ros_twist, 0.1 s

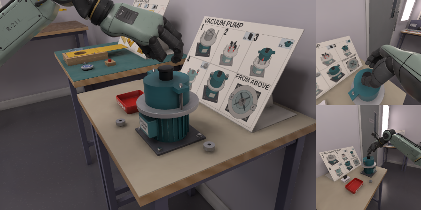R 665 -152 239, 56 20 -81, 43 -90 8, 46, tips 19 24 149, 31 89 150, 8 89 150, -13 49 80. Base. Camera 344 -696 405, 43 79 -44, 86 -50 -6

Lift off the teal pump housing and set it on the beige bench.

twist: {linear: {x: 0.001, y: -0.001, z: -0.025}, angular: {x: 0.00, y: 0.00, z: 0.00}}
gripper: {position: 0.046}
thumb: {thumb_x: 0.000, thumb_y: 0.000, thumb_z: 0.000}
index: {index_x: 0.000, index_y: 0.000, index_z: 0.000}
middle: {middle_x: 0.000, middle_y: 0.000, middle_z: 0.000}
ring: {ring_x: 0.000, ring_y: 0.000, ring_z: 0.000}
cmd_vel: {linear: {x: 0.000, y: 0.000}, angular: {z: 0.00}}
